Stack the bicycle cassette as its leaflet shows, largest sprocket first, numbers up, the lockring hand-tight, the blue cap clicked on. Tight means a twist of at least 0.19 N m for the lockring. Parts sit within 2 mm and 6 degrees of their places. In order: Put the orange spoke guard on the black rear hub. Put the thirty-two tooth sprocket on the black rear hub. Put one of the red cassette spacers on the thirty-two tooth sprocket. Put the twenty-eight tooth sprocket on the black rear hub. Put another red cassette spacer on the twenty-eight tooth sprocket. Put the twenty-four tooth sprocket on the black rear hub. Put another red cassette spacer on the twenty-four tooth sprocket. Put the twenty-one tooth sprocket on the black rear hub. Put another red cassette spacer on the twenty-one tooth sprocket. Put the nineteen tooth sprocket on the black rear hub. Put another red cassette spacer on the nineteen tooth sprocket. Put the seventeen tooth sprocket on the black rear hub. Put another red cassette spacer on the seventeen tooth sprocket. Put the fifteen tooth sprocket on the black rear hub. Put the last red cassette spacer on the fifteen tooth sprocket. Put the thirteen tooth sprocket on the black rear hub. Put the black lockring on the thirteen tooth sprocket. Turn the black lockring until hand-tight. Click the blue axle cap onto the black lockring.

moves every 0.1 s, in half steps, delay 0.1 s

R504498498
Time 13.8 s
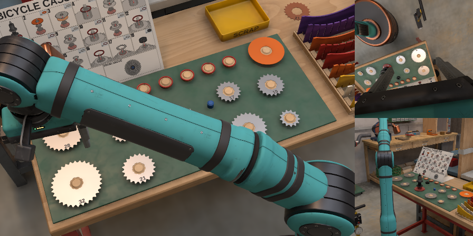C557 R436697362500600500403500477110

R512502508500498500500
R526510522500494500500
R547520545500490500500
R568530564500484500500
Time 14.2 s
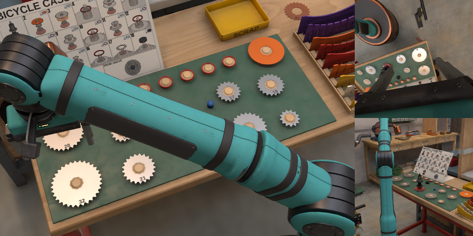C557 R438698365500600500403500475110

R580536578502482501500
R586540584502480501500
R587540586502480501500
R585542588500480500500
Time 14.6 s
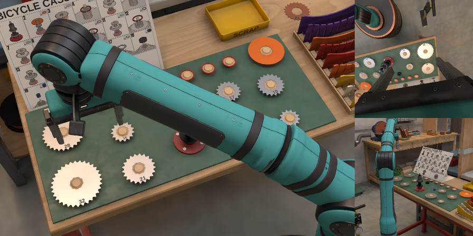C557 R454706381500600499407500463110

R585542588502480501500
R587542586503480499500
R587540586503480499500
R587540586503480499500
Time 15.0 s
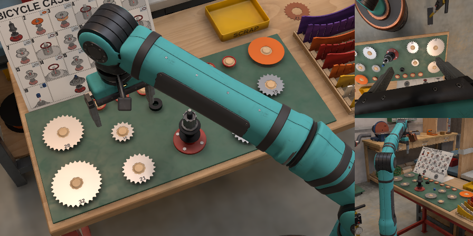C557 R467714396500600499412500453110

R585542588502480501500
R588542588503480499500
R588542588501478498500
R587540586501478498500
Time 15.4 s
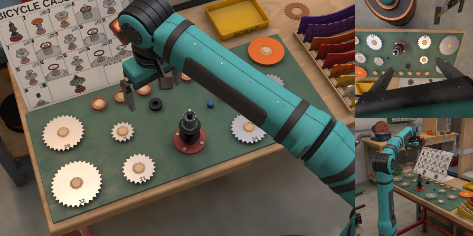C557 R482722412500600499419499442110

R585540588503480499500
R585542588503480499500
R587542589503480499500
R587542589500480500500
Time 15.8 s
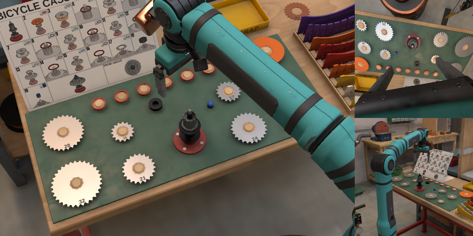C557 R499731430500600500428500430110

R587542589500480500500
R585542588501480498500
R585542588503480499500
R587542586503480499500
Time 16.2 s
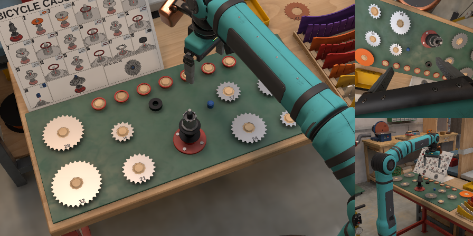C557 R514739447499600499438499422110

R585542588503480499500
R585542588501478498500
R586542591501478498500
R587542589501480498500
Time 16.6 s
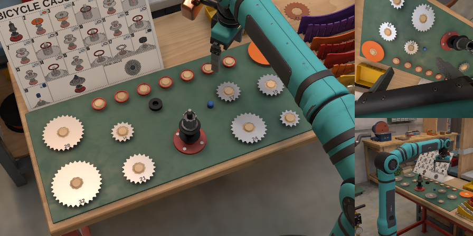C557 R527746461499600499447499415110

R585542588501480498500
R585542588501480498500
R585542588501480498500
R585544588503480499500
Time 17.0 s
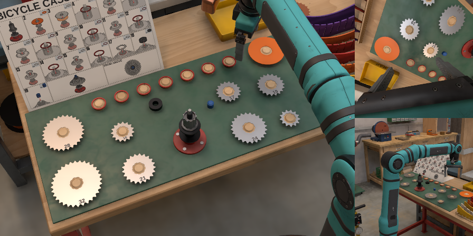C557 R544755479500600499460499408110

R580552582503478499500
R574564576501478498500
R560576562501482498500
R544586546
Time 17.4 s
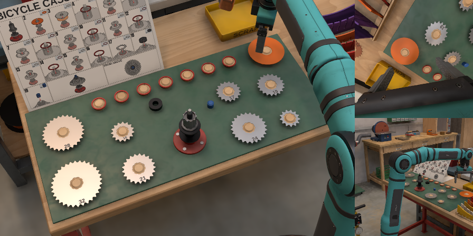C557 R556764492500600500471500404110

R526584527
R512574511
R503556502
R500538500
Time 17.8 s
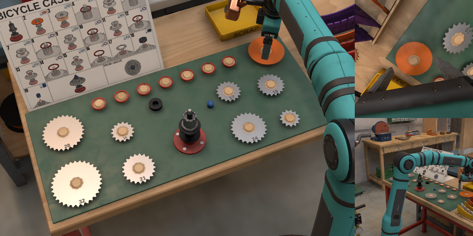C557 R561780497500600500474500403110

R500520500
hold
hold
hold
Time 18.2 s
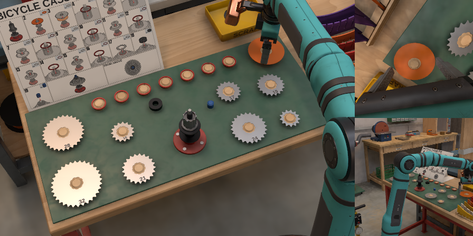C557 R561783497500600500474500403110

hold
hold
R499496497
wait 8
R499498497
R499502497
R499506497
R499510497
R499512497
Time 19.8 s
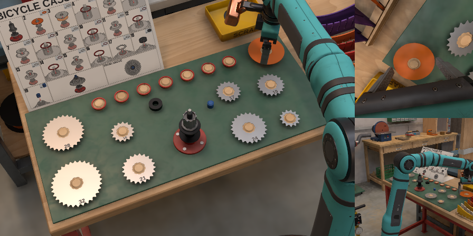C557 R561784497500600500474500403110

R499512497
R499510497
R501506498
R501502498
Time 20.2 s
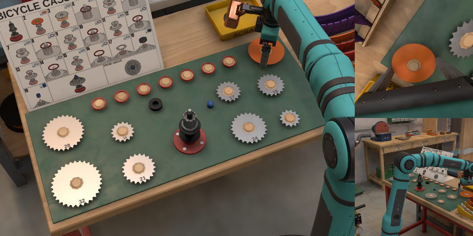C557 R561786497500600500474500403110

hold
R499498497
hold
R499498497500500500460
R499498497500500500460
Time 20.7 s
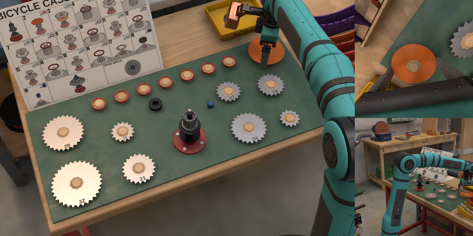C557 R561787497500600500474500403108

R501498498500500500490
R501498498500500500490
R500498500500500500490
hold
hold
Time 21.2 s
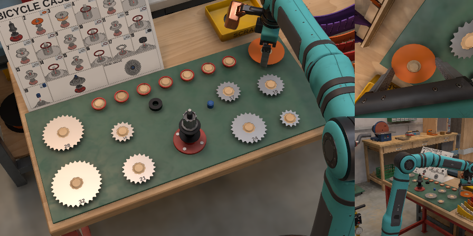C557 R561787497500600500474500403105

R499498497
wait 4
R499480497
R498460499
R499430497
